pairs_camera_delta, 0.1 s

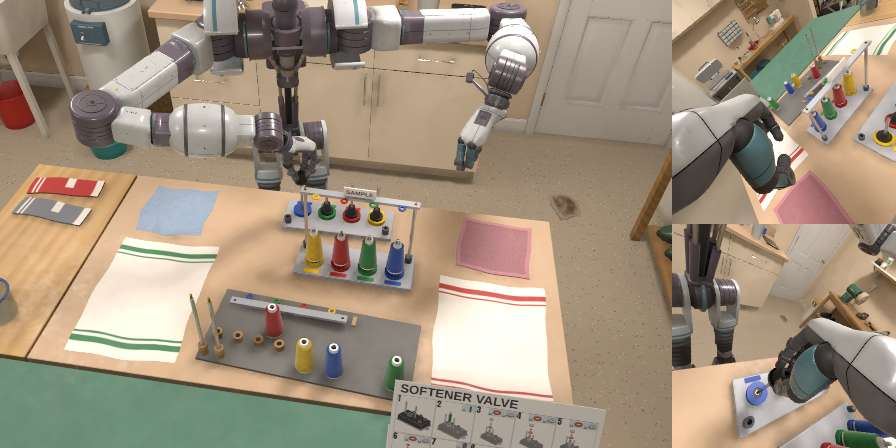R -109 -155 1881, 1 72 70, 76 -46 46, 16, tips 21 39 153, 34 75 154, 9 75 155. L 357 -163 1670, -1 72 69, 54 -58 61, 15, tips 24 -33 134, 26 -82 136, 8 -55 93. Base. Camera 1372, 1 -72 -69

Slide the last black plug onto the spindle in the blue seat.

R: position x=+0 y=+6 z=+6 rotation rx=-0.1 ry=-0.1 rz=+0.0 grip=-15 thumb thumb_x=+1 thumb_y=+13 thumb_z=-4 index index_x=-1 index_y=-5 index_z=-2 middle middle_x=+0 middle_y=-8 middle_z=-3 | L: position x=+0 y=+0 z=+0 thumb thumb_x=+0 thumb_y=+0 thumb_z=+0 index index_x=+0 index_y=+0 index_z=+0 middle middle_x=+0 middle_y=+0 middle_z=+0 | base forward=+0 left=+0 turn_left=+0.0
